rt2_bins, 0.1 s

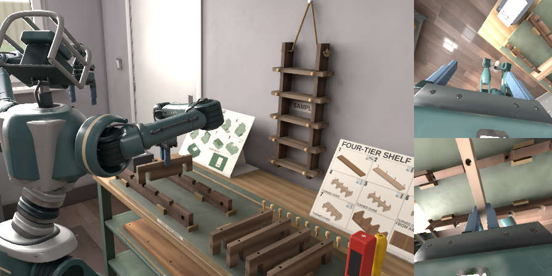R 423 -151 144, -1 -1 -100, -40 -92 1, 15. L 408 254 357, 0 0 -100, 0 -100 0, 110. Base. Camera -692 -939 643, 84 46 -28, 48 -88 0

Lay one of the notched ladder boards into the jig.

0 136 145 128 128 128 128 234 128 128 128 128 128 128 0 128 128 128
